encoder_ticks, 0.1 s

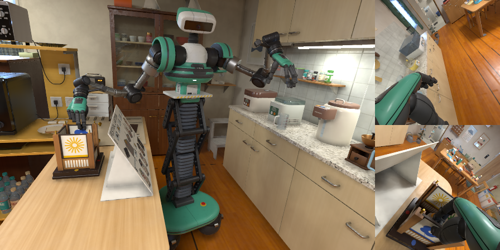R joints -26 21 74 101 60 -80 -41, 159 -651 1021, 4 -1 -100, 96 -28 5, 0, tips 15 39 124, 24 54 126, 6 54 125, -11 43 56, -22 42 51. L joints 62 33 -35 103 41 -103 37, 535 167 1268, 0 0 -100, -100 0 0, 96, tips 15 12 123, 21 -106 124, 4 -106 125, -13 -107 122, -28 -104 102. Torso joints 434. Base. Camera 1201 -677 1367, -83 46 -32, 47 88 6
1749,2286,2891,3202,2726,1135,1585,0,15,39,124,24,54,126,6,54,125,-11,43,56,-22,42,51,2750,2418,1649,3217,2516,875,2473,96,15,12,123,21,-106,124,4,-106,125,-13,-107,122,-28,-104,102,434,0,0,2048

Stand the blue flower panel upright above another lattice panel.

1750,2285,2890,3201,2726,1136,1583,1,15,38,124,24,55,126,6,56,125,-11,44,55,-22,42,51,2750,2418,1648,3217,2515,875,2474,96,15,12,123,21,-106,124,4,-106,125,-13,-107,122,-28,-104,102,434,0,0,2048
